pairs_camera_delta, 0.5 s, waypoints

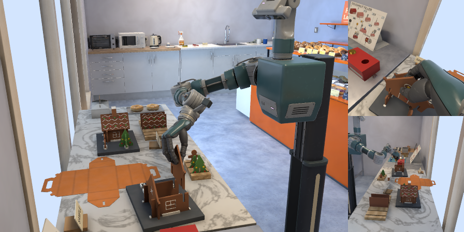R 13 143 1079, 12 98 -16, -89 3 -46, 1, tips 15 39 124, 21 56 126, 4 53 125, -12 50 122, -27 51 109. Base. Camera 630, -2 -96 -29

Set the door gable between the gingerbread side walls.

position x=+2 y=+6 z=-4 rotation rx=-0.1 ry=-0.9 rz=-0.2 grip=-1 thumb thumb_x=-3 thumb_y=+16 thumb_z=-6 index index_x=-1 index_y=-10 index_z=-4 middle middle_x=+1 middle_y=-4 middle_z=-1 ring ring_x=+1 ring_y=-4 ring_z=-2 little little_x=+0 little_y=+0 little_z=+0
